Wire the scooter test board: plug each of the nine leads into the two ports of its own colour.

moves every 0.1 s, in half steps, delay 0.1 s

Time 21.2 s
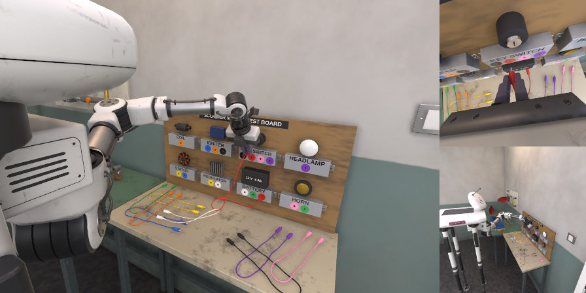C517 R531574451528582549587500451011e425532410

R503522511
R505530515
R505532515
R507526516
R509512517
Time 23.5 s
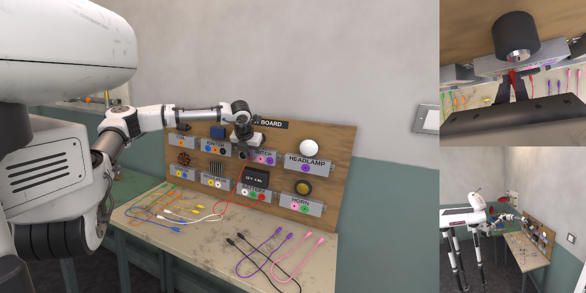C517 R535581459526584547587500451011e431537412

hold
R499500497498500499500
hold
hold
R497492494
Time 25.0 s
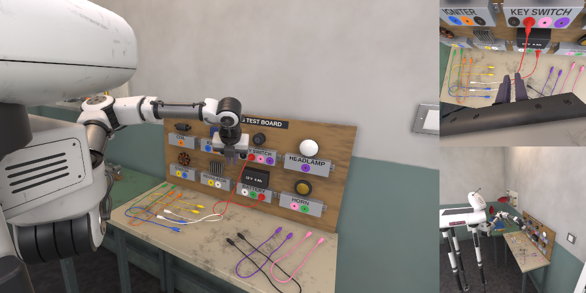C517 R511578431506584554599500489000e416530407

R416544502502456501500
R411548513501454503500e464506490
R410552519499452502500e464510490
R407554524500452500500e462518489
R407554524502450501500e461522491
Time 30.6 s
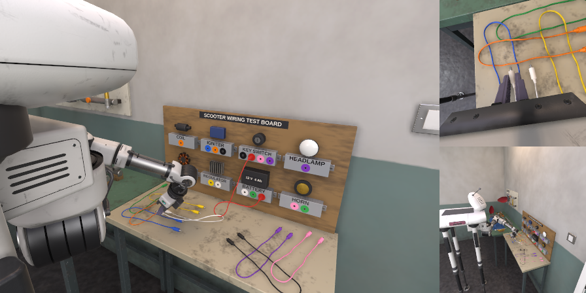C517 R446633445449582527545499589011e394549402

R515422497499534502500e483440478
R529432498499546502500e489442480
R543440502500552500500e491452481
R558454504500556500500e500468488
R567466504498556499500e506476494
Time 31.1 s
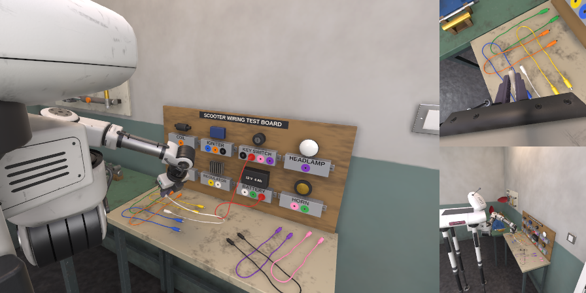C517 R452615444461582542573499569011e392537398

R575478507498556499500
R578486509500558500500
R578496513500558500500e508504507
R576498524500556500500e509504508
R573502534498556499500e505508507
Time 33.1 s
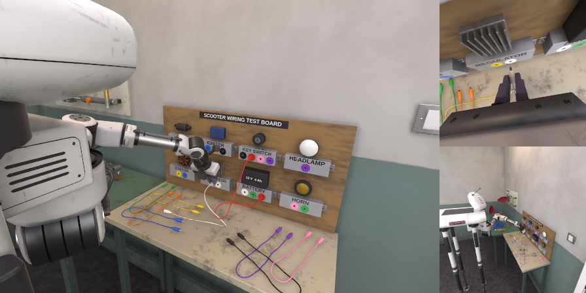C517 R498616469528583549586501450011e401545405

R506532513
R505522515
R506512517e509506505
R509504517e513498505
R510500515
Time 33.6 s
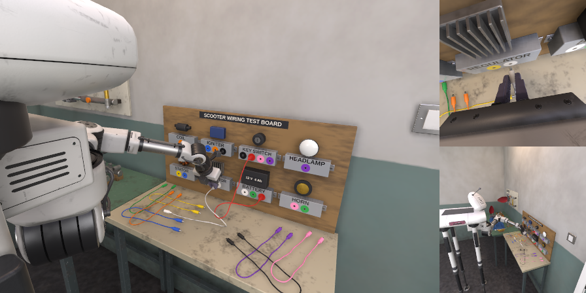C517 R500622473528583549586501450011e404548407

R508498514
R509498517501500498500
R509500519
R510500522
R508500518
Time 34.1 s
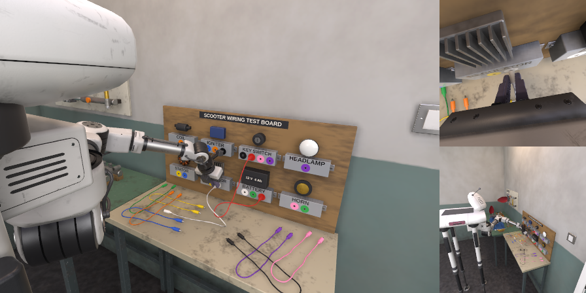C517 R502622476528583548586500450011e407549408

hold
hold
R503500506501500498500
R501500498
R499500497
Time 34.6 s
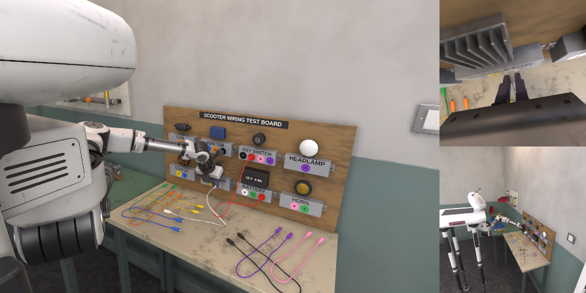C517 R502622476527584547587500450011e407549409

R499500497
hold
hold
R499500497497500501515
hold
R499500497500500500500
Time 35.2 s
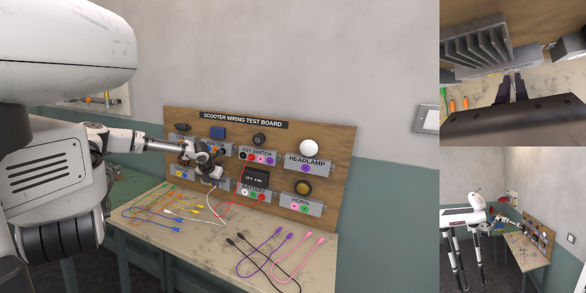C517 R502622476527584547587500450011e407549409

hold
hold
hold
R497492494
R491476483e491474492
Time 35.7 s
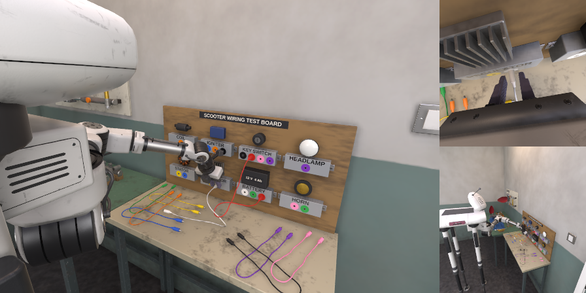C517 R502622476528584547587500450026e406549408

R481462466500496500500
R470454448500488500500
R463460441500478500500
R461474440500464500500
R460486442500452500500e494468487
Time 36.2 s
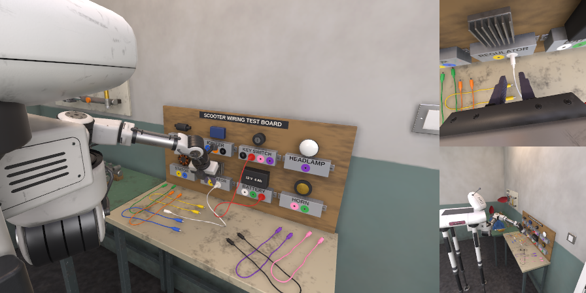C517 R493612462520583552594499465026e398540403

R460490442500444500500
R456490444502440501500
R451492446502438501500
R444494458500438500500e512482500
R437500473500440500500e507486500
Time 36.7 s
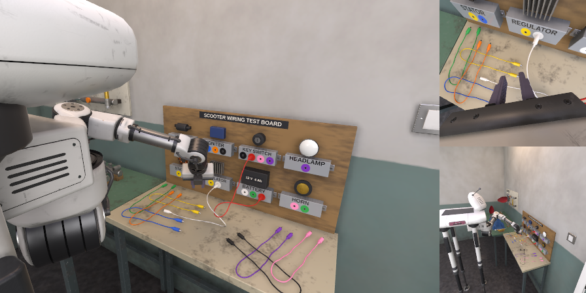C517 R480609448490583555598499519026e400534402

R434506489499440502500e505498503
R433512507499438502500e503510506
R436522518502438501500e512520512
R443536522502440501500e516528516
R452546518500444500500e515536518
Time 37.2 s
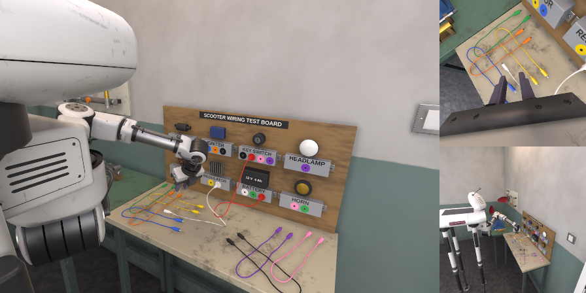C517 R464613449464582543576499565026e401535403

R461554514500448500500e518544520
R470564512499456502500e517548519
R475574511499468502500e518550517
R482570508502482501500
R490552506503492499500
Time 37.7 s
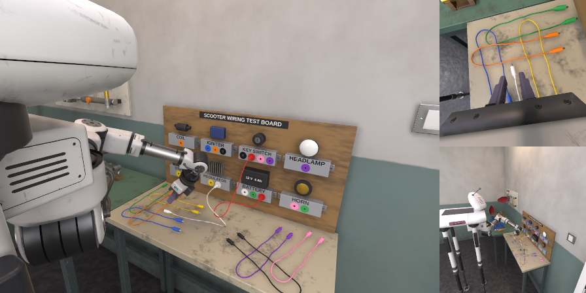C517 R455630453448582525544500590026e405547408

R495532504
R497516501500498500500
R500506500
R500502500
hold
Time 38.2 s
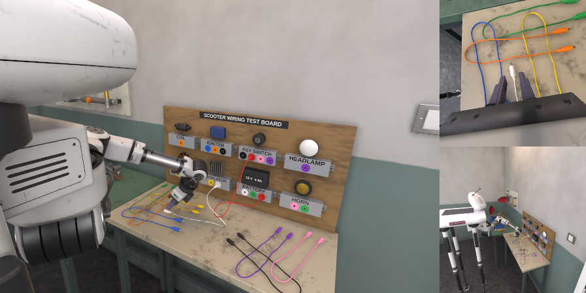C517 R454636454448582524541499591026e406553409

hold
hold
R490504506500502500500
R478512510
R476524509497502501500
R482530508e494512499
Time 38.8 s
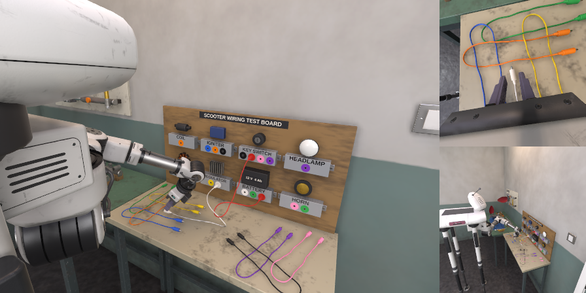C517 R451638455448582524542499591026e404553408

R490528506e502504501
R496520502e502506501
R500510500
hold
hold
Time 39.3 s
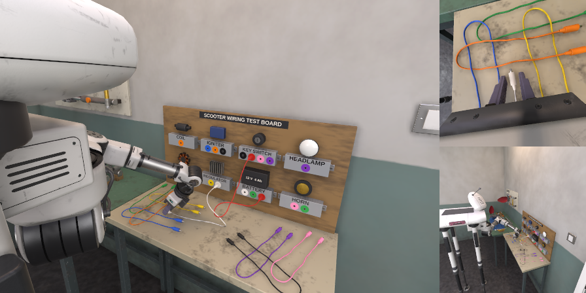C517 R449644456448582524542501591026e404556408

R500500500500500500474
hold
hold
hold
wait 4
R501480498
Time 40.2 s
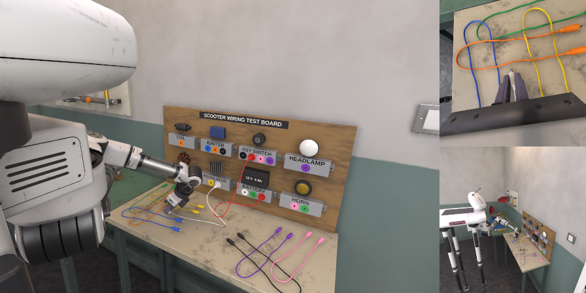C517 R449644456448582524542501591011e404556408

R502456497500502500500
R507428495500506500500e487454490
R514410492500512500500e491440488
R522408490500522500500e489440484
R528418488500530500500e490444482
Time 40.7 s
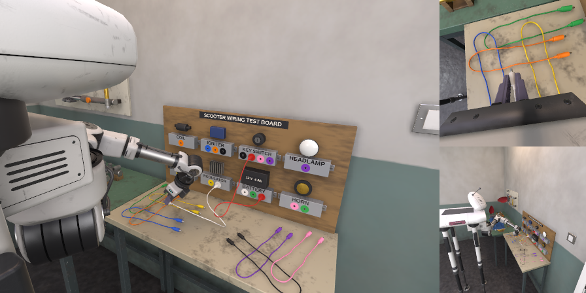C517 R451629455450582527547500588011e402547406

R540432484500538500500
R555448477500544500500
R570464471500548500500e509472496
R582476467498550499500e520478502
R593484464498552499500e525486508
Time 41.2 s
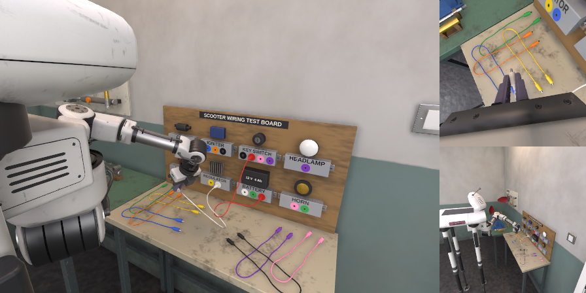C517 R466612449465582545579500562011e402534403

R597490462498554499500e531494511
R599492461500556500500e532496512
R601494462500554500500e533500515
R598496467498552499500e536500514
R594498478498550499500e534502513
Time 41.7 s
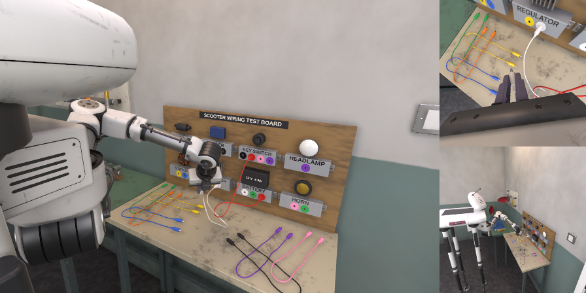C517 R490609439488583555598500520011e410533406

R584500496498546499500e528508512
R575504511498544499500e522514510
R570510527498542499500e517516510
R568514542498542499500e516524512
R568518558501540498500e520530514
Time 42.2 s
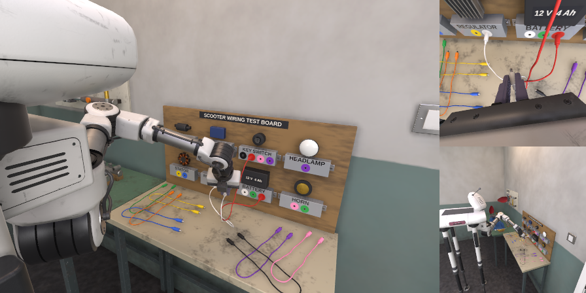C517 R513610439512584554597500477011e417535409

R561520566501534498500e524532514
R545516554500524500500e522524510
R528510535498514499500e517518507
R514504520e510506503
R506502510501502498500
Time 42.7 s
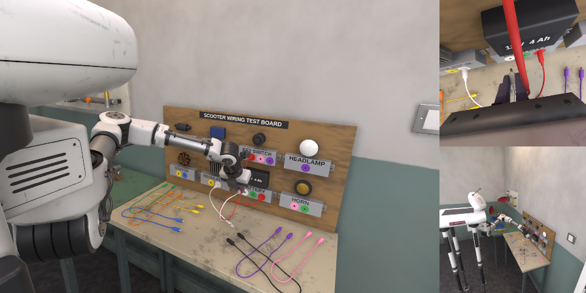C517 R527614452527584548587500451011e423542412

hold
hold
hold
R500512504
R502524508
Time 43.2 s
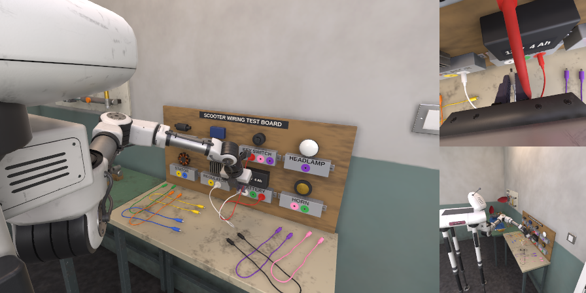C517 R528615454528583548587500450011e424543413

R505532512
R505534515
R507526516
R507512516
R507504516
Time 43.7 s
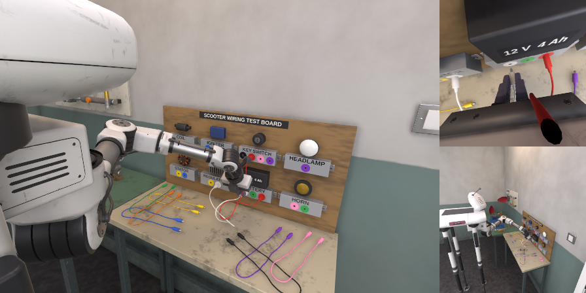C517 R529622457528583548587500450011e426548414

R509500517e515496502
R510500515e515496502
R510498515
R509500519
R510500522
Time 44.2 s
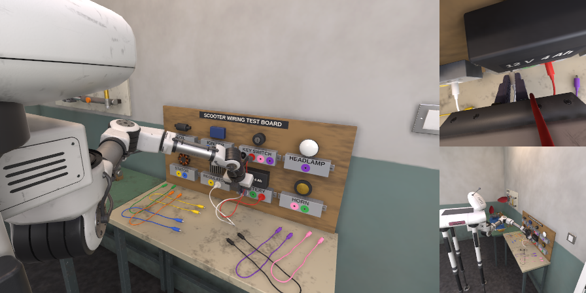C517 R531622460527584547587500450011e429548414

R509500519503500499500
hold
hold
R503500506501500498500
R498502499500498500500
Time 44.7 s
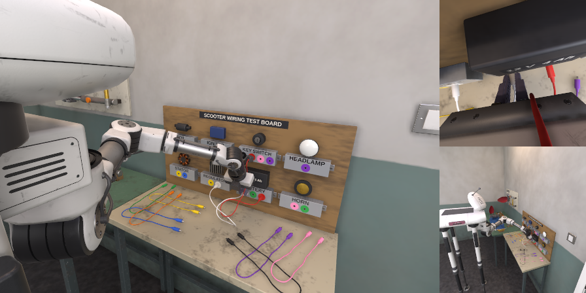C517 R531623461526585546587500450011e430549415

R498502496
hold
hold
R500500500500500500500
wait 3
R498500499500500500515
hold
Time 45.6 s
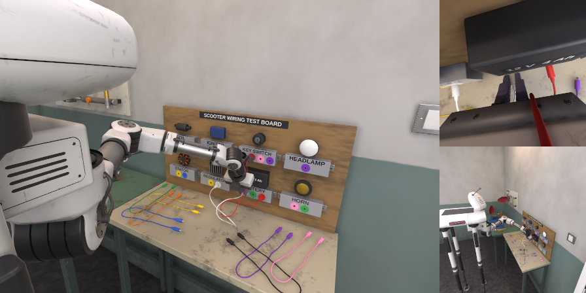C517 R531623461526584547587500451011e429549415

hold
hold
hold
hold
R498494496
R492480486
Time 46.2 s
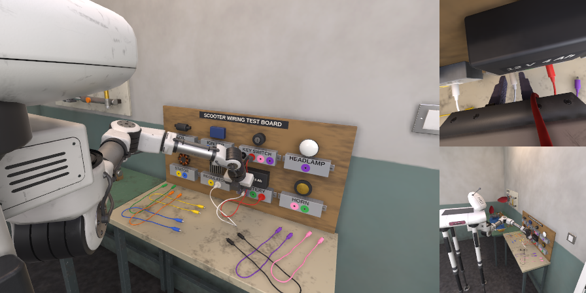C517 R531622460526584547587500451026e429548414

R485464470506500497500
R474450453514500492500
R466442439519498491500e444460481
R459444427522494490500e448462479
R458450425521486492500e462470482
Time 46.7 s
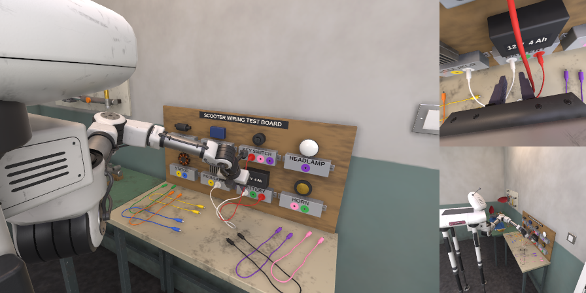C517 R524610449531577557588500452026e420542412

R459456427515474495500e490474489
R463462429505464499500e520474498
R471470430497456501500e545476506
R482484432492450502500e566486513
R496502432490448501500e589502518
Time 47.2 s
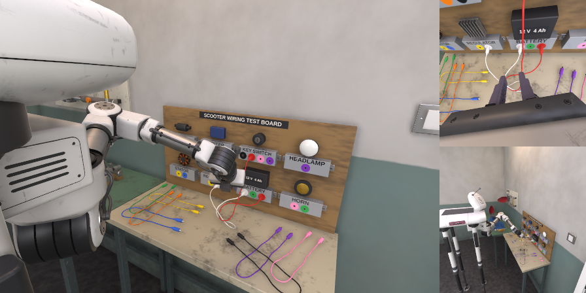C517 R515599429514571569598499480026e419535409

R509520433490448501500e604518519
R522538434488448500500e616516512
R528548440487446499500e614512504
R525556450488446497500e602512497
R517564459490448497500e579514495
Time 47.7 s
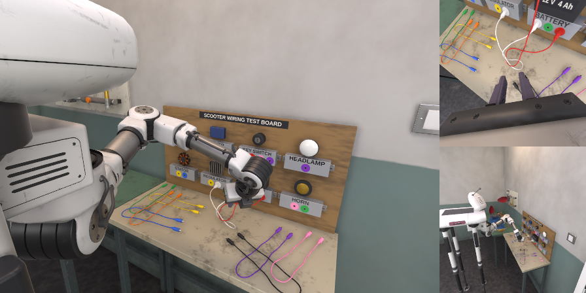C517 R518608412482578560596500529026e446537413

R509572473491452495500e558522497
R504578486491460495500e540524498
R497584498496472495500e524534502
R491578507499482497500e517540503
R493558508500490500500
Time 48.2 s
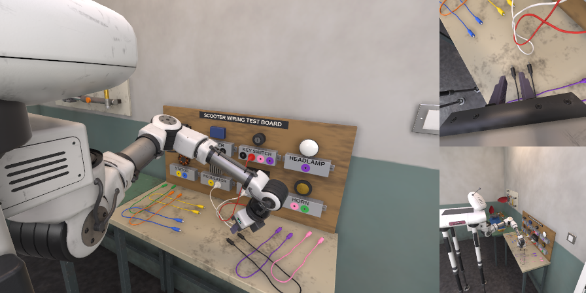C517 R519629408465582545579500562026e461543412

R497534505
R498516503
R499508502
hold
R500500500
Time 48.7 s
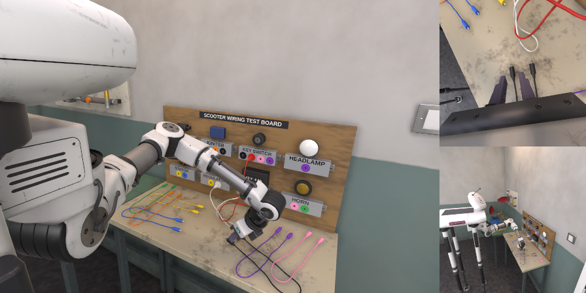C517 R518636409463582544577500564026e462549413

hold
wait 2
R491506507
R485514514
R484526516
R488532512
